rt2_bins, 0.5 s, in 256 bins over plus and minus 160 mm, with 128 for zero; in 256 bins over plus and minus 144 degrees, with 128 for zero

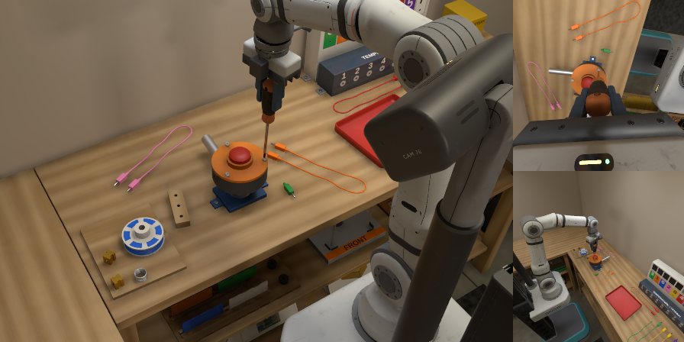R 481 24 1127, 1 0 -100, -97 -23 -1, 31. Base. Camera -334 593 1920, 59 -39 -71, -53 -84 2

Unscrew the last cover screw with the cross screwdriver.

0 125 130 128 128 128 73 204 128 128 128
